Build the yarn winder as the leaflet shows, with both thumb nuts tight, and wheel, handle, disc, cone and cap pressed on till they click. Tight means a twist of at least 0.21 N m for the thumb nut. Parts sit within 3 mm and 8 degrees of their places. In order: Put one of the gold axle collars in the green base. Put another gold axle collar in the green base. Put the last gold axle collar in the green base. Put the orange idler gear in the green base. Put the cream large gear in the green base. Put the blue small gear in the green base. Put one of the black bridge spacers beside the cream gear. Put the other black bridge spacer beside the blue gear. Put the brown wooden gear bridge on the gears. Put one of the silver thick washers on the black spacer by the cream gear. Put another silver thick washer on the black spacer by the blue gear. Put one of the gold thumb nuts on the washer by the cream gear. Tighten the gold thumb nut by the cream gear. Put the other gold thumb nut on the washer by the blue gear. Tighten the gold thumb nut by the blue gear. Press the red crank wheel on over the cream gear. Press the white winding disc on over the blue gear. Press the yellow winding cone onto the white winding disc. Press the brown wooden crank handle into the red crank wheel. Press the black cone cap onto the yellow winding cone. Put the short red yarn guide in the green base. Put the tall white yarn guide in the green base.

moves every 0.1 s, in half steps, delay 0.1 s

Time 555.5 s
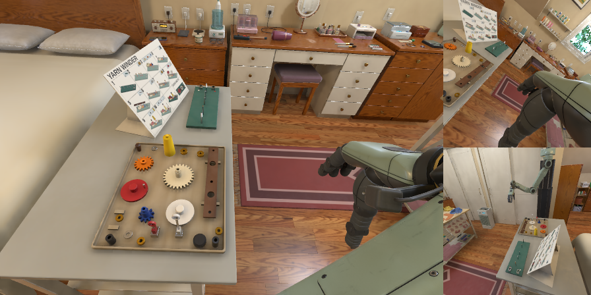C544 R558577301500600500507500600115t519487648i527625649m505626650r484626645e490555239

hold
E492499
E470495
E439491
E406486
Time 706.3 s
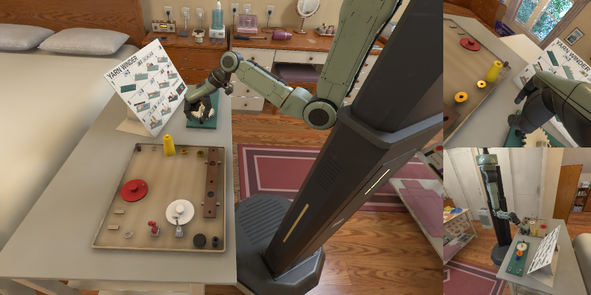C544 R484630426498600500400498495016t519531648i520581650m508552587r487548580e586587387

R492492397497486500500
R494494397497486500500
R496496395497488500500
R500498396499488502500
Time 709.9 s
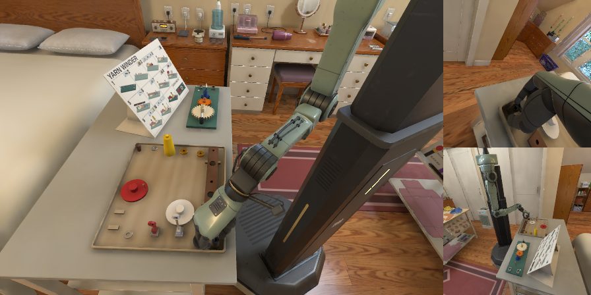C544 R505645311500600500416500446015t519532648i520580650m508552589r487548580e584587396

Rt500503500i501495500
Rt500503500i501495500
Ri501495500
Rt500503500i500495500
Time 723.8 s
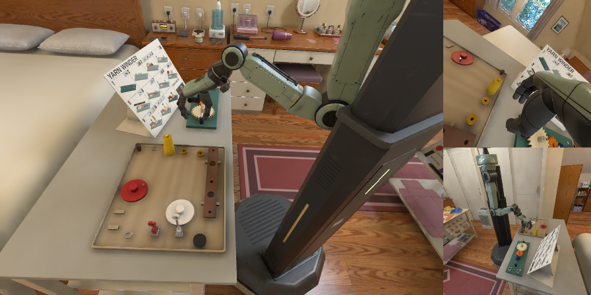C544 R485616412499600501401499517049t519522649i531590650m508591650r487548579e594586386

R528504404497492500500
R530510408498492499500
R530518413498490499500
R532524417496492499500
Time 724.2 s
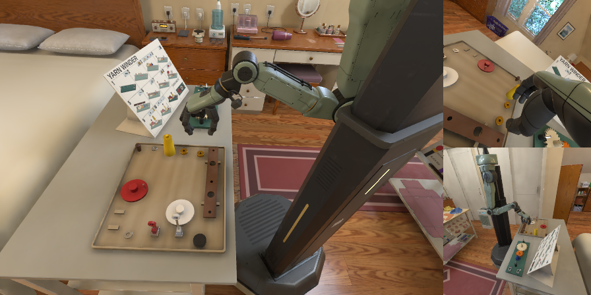C544 R491617391499600501401499510049t519522649i531590650m508591650r487548580e605584390

R532534420496492499500
R531548425498492499500
R526560441498494499500
R519564461
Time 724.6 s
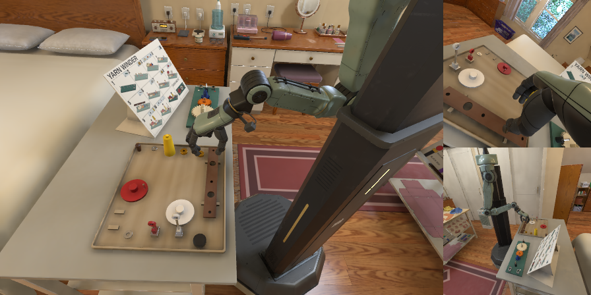C544 R498624373500600501400500504050t519522649i531590650m508591650r487548580e610582400

R511558478497498500500
R505544488
R503528497
R501512498
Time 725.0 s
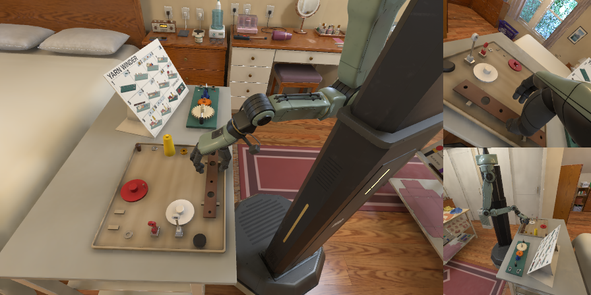C544 R501637367500600500400500503050t519522649i531590650m508591650r487548580e611581404

hold
hold
hold
R499512502
R500524503
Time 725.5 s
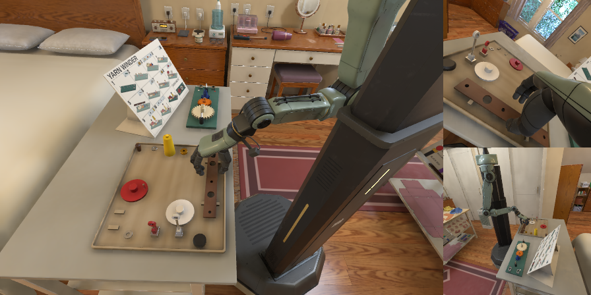C544 R501638367500600500400500503050t519522649i531590650m508591650r487548580e611581404

R500532500
R500536500
R500530500
R500520500
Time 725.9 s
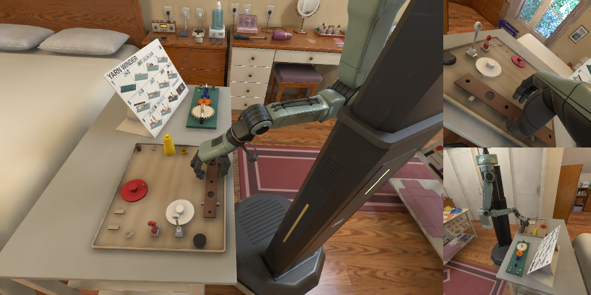C544 R501645367500600500400500502050t519522649i531590650m508591650r487548580e611581403

R500510500
hold
hold
Rt500502500i500498500m500498500
Rt500505500i500495500m500495500
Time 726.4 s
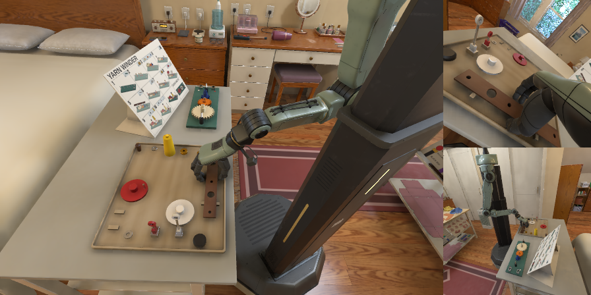C544 R501648367500600500400500503049t519522649i531590650m508591650r487548580e611581403

Ri500495500
Rt500505500i500495500m500495500
Rt500504500i500495500m500495500
Rt500504500i500495500m500495500
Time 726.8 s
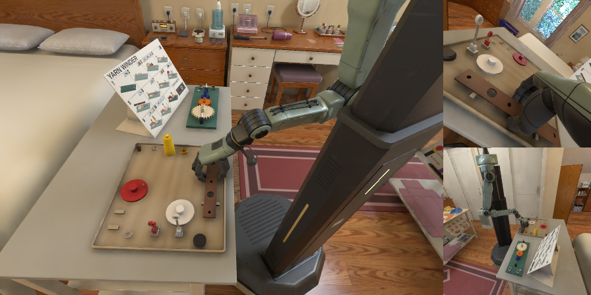C544 R501648367500600500400500503039t520527649i531585650m508585650r487548580e611581403

Rt500500499i500499500m500499500
Rt501512497i499495498m500496498r500500499
Rt502524494i499490497m499491496r500500496
Rt503532491i498485496m499486495
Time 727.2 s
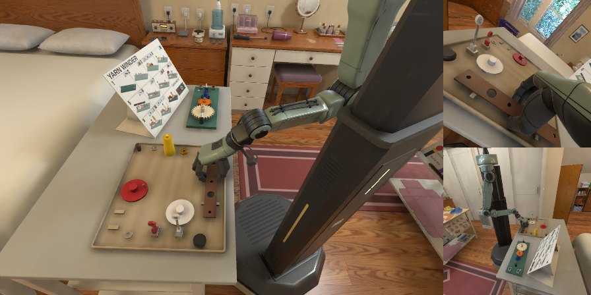C544 R501648367500600500400500503036t520528648i530583650m508583649r487548579e611581403

R500498500r500500496
R500492500t503530491i498484496m500485495r500500497
R500486500r500500497
R500478500r500500497
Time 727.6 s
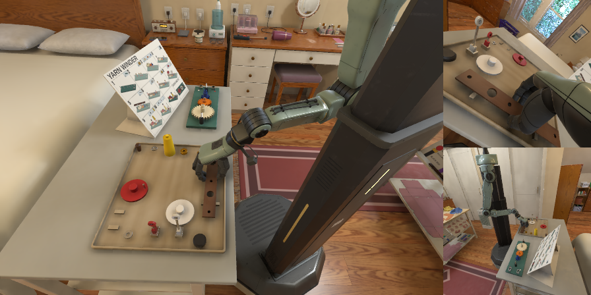C544 R501647367500600500400500503034t520529648i530582650m508583649r487549574e611581403

R500474500m499486495r500501497
R500472500
R500474500r500501497
R501484498
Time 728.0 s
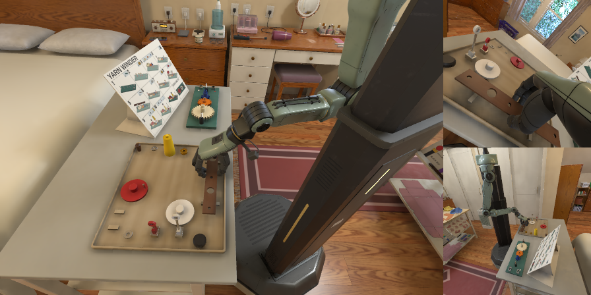C544 R501641367500600500400500503034t520529648i530582650m508582649r487549571e611581404

hold
R500500500r500501498
hold
R500498500
R500488500e500490500
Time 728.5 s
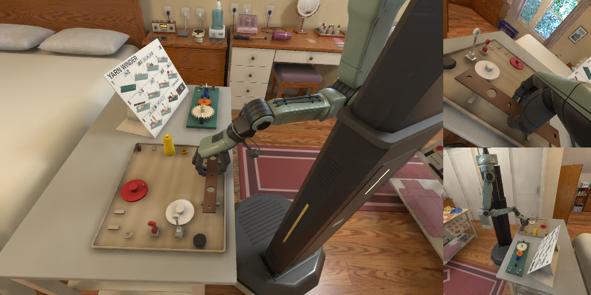C544 R501640367500600500400500503034t520529648i530582650m508582649r487551567e611581404

R500474500e500472500
R500460500e498460499
R500456500e498458499
R500460500e500460500
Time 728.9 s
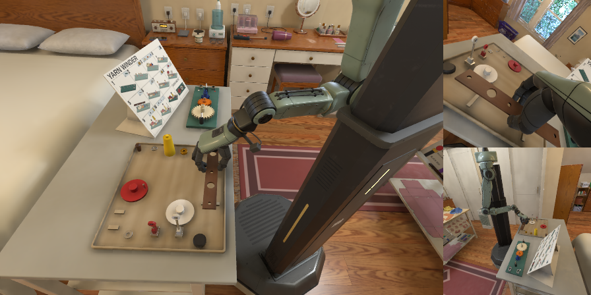C544 R501633367500600500400500503034t520529648i530582650m508582649r487551567e611576404

R500474500e500468500
R500490500
hold
hold
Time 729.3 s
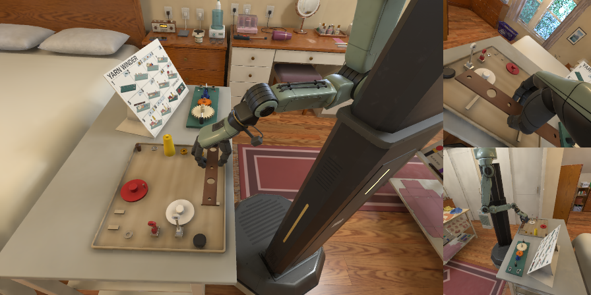C544 R501629367500600500400500503034t520529648i530582650m508582649r487551567e611569404

hold
R495484509500502500500
R489470522500506500500t502531490r500501500
R480470543500516500500
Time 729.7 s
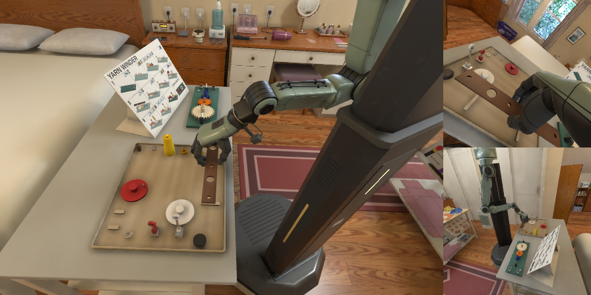C544 R500626368500600500400500504034t520529648i530582650m508582649r487551567e611570403

R472476560500524500500
R467482571500532500500
R466490576503536500500
R470496574503538500500
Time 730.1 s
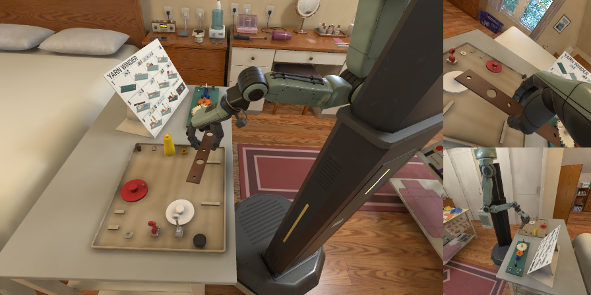C544 R494621382500600499403500524034t519530648i530582650m508583649r487552567e610571397

R474498572502538501500
R478498567502538501500
R482500563503538500500
R484502560503538500500
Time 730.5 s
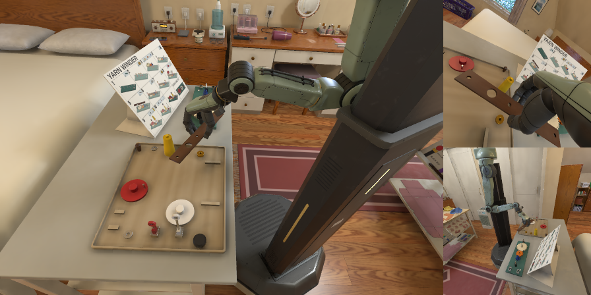C544 R489621397500600499414500550034t519530648i530582650m508583649r487552567e604573393

R486502558503538500500
R485502555502538501500
R488504552502538501500
R489504551501538498500
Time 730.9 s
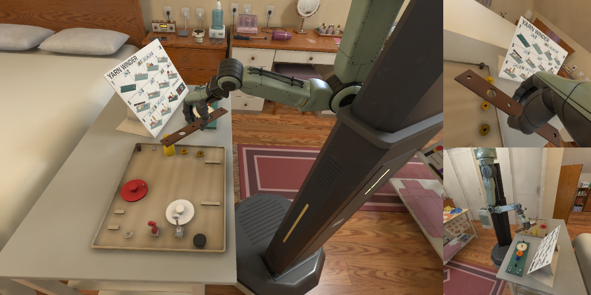C544 R486621410499600499431500573034t519530648i530582650m508583649r487552567e597574391

R492504550501538498500
R493504549503538500500
R494504545503538500500
R496504543500538500500
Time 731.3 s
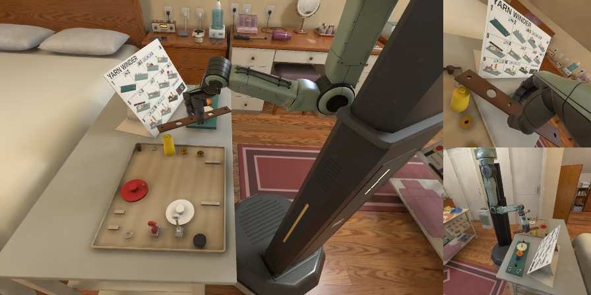C544 R484623421499600500455500589034t519530648i530582650m508583649r487552567e588575390

R496502546500536500500
R497502544503536500500
R498504543503538500500
R498504540501538498500
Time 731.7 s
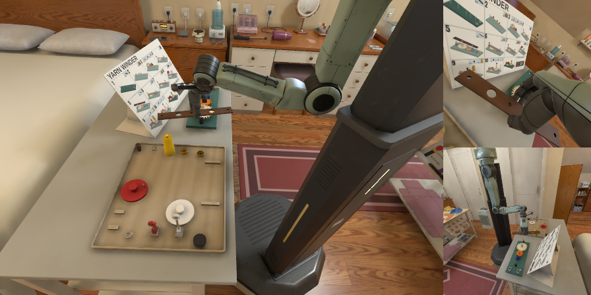C544 R483623431499600500483500598034t519530648i530582650m508583649r487552567e580576391

R498504540501536498500
R499504538500536500500
R501504540500538500500
R499504538501538498500
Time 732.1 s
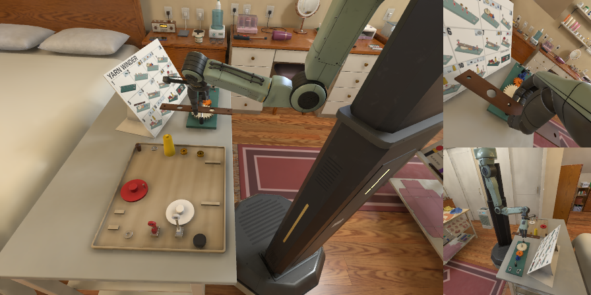C544 R483624440499600500512500599034t519530648i530582650m508583649r487552567e570575393

R501504537501536498500
R501502537500536500500
R503502537500536500500
R503504537501538498500
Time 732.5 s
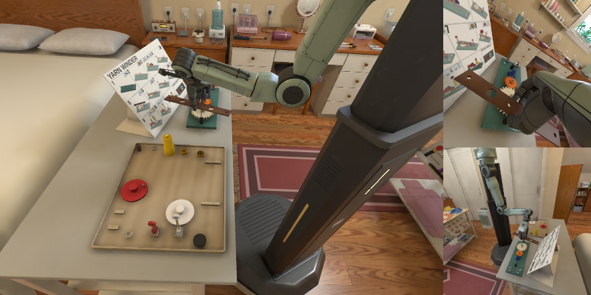C544 R483625448499600500539500592034t519530648i530582650m508583649r487552567e560574396

R503504537501538498500
R503504534500536500500
R503504534500536500500
R505502535501536498500
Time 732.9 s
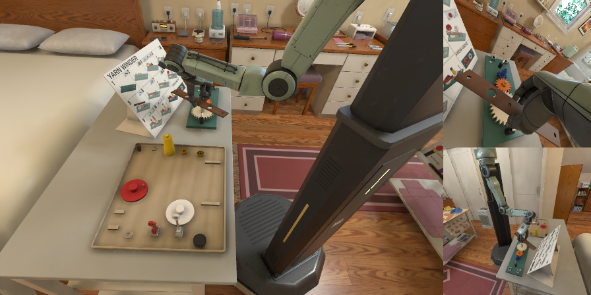C544 R484627456499600501564500577034t519530648i530582650m508583649r487552567e551571400

R506504534501536498500
R507504532500538500500
R504502532500538500500
R504502532500536500500
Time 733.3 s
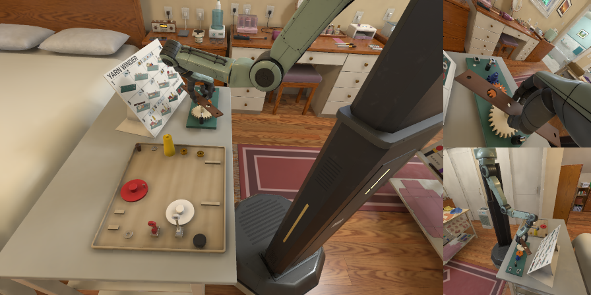C544 R486628464500600501584500555034t519530648i530582650m508583649r487552567e542567407

R506504534500536500500
R507504532500536500500
R507504532500536500500
R507502532500536500500
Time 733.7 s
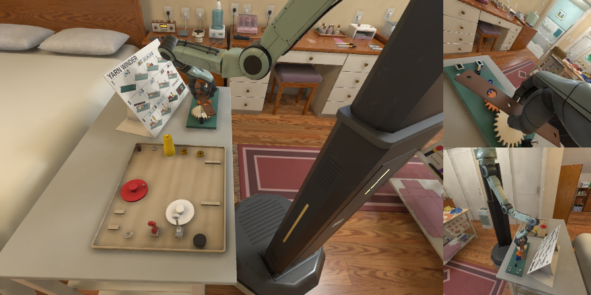C544 R487629471500600501596499529034t519530648i530582650m508583649r487552567e534562415

R507502529500536500500
R507502524500532500500
R506504521500526500500
R504506514500518500500
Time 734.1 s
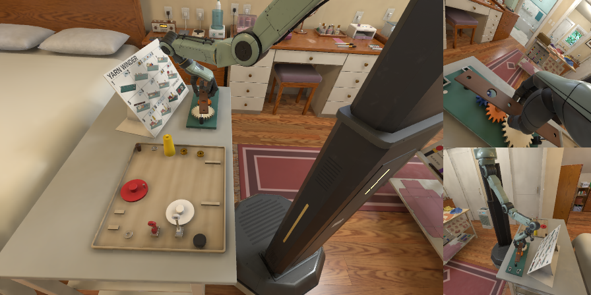C544 R489630477501600501600499504034t519530648i530582650m508583649r487552567e528556424

R502506510500510500500
R501504506500504500500
hold
hold
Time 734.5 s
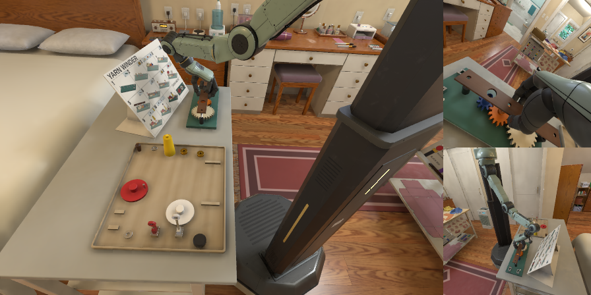C544 R489631479501600501600499497034t519530648i530582650m508583649r487552567e526552427

hold
R501504498500502500500
R500510497
R501512498
R500508500
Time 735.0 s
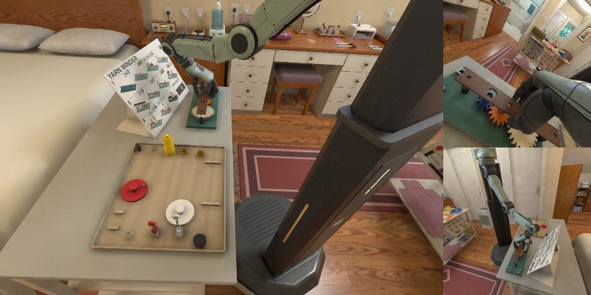C544 R489632478501600501600499496034t519530648i530582650m508583649r487552567e526552428

R500508500
R500508500
R500508500
R500508500
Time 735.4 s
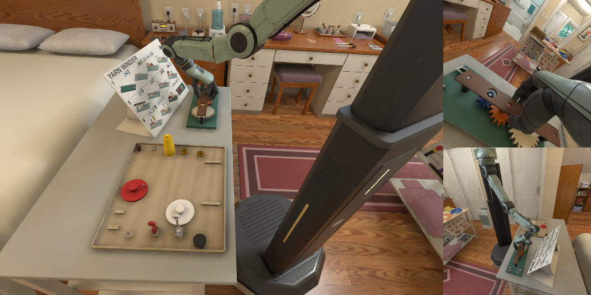C544 R489634478501600501600499496034t519530648i530582650m508583649r487552567e525551428

hold
hold
R500500500
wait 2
R500508500
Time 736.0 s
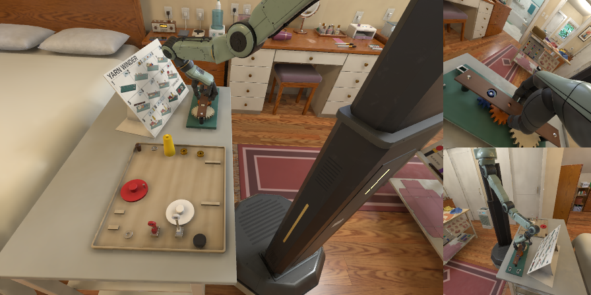C544 R489635478501600501600499496034t519530648i530582650m508583649r487552567e525551428

R500516500
R500518500
R500514500
R500508500
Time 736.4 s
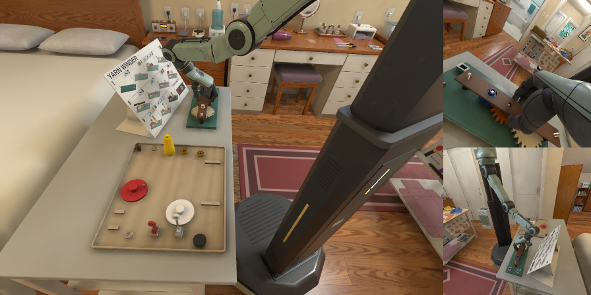C544 R489638478501600501600499496034t519530648i530582650m508583649r487552567e523549429

hold
hold
hold
R500504500
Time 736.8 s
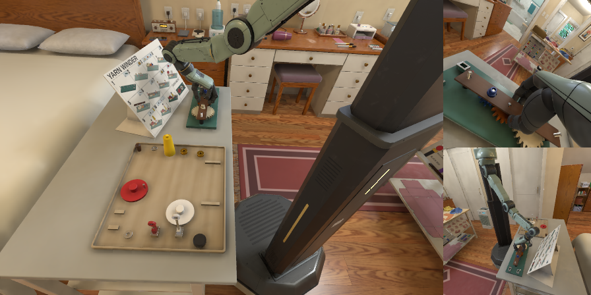C544 R489639478501600501600499496034t519530648i530582650m508583649r487552567e523549430

R500506500
R500504500
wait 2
Rt501516496i500492498m500493498
Rt500501500i500499500m500499500
Rt500499500i500501500m500501500
hold
